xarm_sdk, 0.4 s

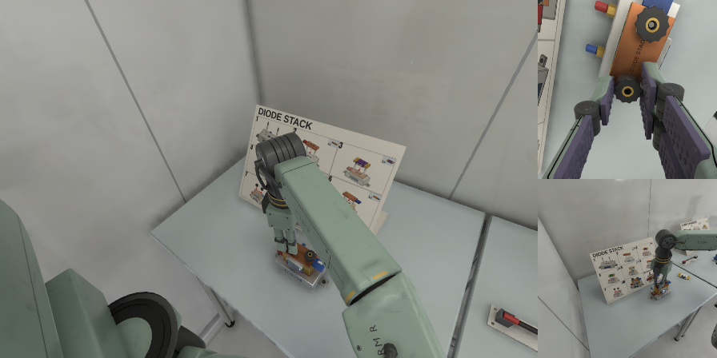R 550 35 100, 0 0 -100, -89 -45 0, 24. Base. Camera 322 -221 612, 45 59 -67, 72 -68 -11
arm.set_servo_cartesian([550.1, 35.4, 99.9, 180.0, -0.2, -63.3])
arm.set_gripper_position(170)
base.move(0.0, 0.0, 0.0)

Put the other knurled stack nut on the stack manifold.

arm.set_servo_cartesian([549.6, 36.2, 98.9, 180.0, -0.2, -92.9])
arm.set_gripper_position(276)
base.move(-0.1, 0.0, 0.0)
